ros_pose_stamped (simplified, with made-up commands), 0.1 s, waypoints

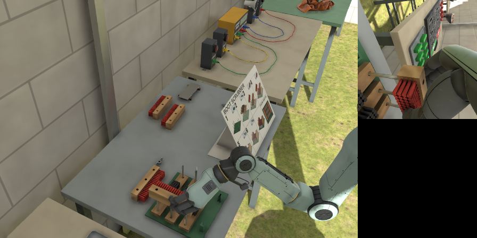R 562 262 954, 73 0 -68, -1 100 -1, 50, tips 19 21 149, 27 90 150, 5 91 150, -16 82 145. Base. Camera 199 940 1942, 38 -68 -63, -87 -50 1
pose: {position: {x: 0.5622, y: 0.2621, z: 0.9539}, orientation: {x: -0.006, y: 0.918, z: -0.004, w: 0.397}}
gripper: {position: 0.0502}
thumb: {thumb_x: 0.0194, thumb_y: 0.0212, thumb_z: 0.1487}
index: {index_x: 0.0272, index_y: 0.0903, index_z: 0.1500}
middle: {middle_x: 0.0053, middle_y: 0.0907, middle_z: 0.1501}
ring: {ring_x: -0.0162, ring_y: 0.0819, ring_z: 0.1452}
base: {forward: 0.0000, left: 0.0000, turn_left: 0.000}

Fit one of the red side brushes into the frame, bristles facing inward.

pose: {position: {x: 0.5613, y: 0.2620, z: 0.9488}, orientation: {x: -0.006, y: 0.917, z: -0.003, w: 0.398}}
gripper: {position: 0.0349}
thumb: {thumb_x: 0.0205, thumb_y: 0.0464, thumb_z: 0.1436}
index: {index_x: 0.0263, index_y: 0.0744, index_z: 0.1470}
middle: {middle_x: 0.0052, middle_y: 0.0808, middle_z: 0.1472}
ring: {ring_x: -0.0162, ring_y: 0.0831, ring_z: 0.1452}
